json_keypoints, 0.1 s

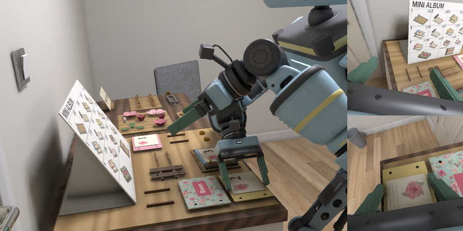R 392 207 34, -7 70 -71, 99 10 0, 92. L 556 310 257, 77 -27 -58, -34 -94 -1, 110. Base. Camera 604 1015 482, -4 -96 -29, -100 6 -7
{"right": {"points": [400.8, 123.2, 119.5, 336.2, 201.3, 34.3, 447.6, 212.9, 34.1]}, "left": {"points": [464.0, 342.9, 326.6, 534.4, 248.9, 257.0, 578.4, 371.2, 257.8]}, "base": [0.0, 0.0, 0.000]}

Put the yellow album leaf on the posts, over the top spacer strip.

{"right": {"points": [400.8, 123.3, 118.9, 340.2, 201.6, 33.6, 443.5, 212.4, 33.3]}, "left": {"points": [464.1, 342.8, 326.6, 534.4, 248.8, 257.0, 578.4, 371.1, 257.7]}, "base": [-0.1, -0.1, 0.000]}
